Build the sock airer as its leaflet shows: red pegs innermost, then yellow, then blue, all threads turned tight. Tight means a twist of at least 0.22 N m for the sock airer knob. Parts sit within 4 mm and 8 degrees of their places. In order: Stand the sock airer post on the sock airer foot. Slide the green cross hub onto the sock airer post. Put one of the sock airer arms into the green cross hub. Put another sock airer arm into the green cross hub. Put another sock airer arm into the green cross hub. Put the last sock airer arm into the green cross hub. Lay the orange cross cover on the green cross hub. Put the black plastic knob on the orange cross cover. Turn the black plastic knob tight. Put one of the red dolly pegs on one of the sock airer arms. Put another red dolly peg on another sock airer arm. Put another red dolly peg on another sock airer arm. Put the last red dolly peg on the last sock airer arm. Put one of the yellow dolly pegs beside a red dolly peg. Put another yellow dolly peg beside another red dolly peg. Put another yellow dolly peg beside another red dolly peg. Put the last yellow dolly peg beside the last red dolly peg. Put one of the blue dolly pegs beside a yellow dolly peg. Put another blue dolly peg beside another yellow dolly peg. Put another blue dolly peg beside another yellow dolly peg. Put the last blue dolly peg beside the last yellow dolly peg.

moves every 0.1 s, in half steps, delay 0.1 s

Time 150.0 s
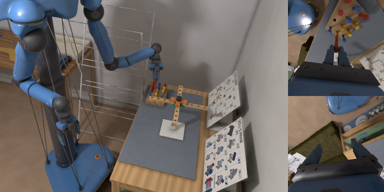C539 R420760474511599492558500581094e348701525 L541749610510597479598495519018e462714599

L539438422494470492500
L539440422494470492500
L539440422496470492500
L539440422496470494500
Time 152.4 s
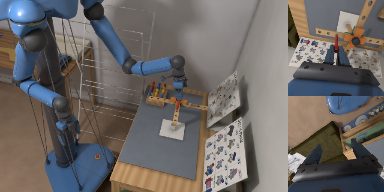C539 R420760474511599492558500581094e348701525 L568716520520598496521500598018e493692560

hold
hold
L500500500
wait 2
L500504500
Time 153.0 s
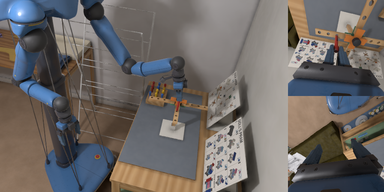C539 R420760474511599492558500581094e348701525 L568718520520598496521500598018e493692560

L502510500502500498500
L500512500
L500512500
L498516494502500500500
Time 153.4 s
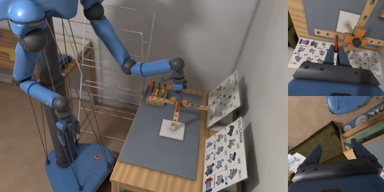C539 R420760474511599492558500581094e348701525 L568719520521598496521499598018e492693560

L496518490
L496516492502500500500
L498516498
hold
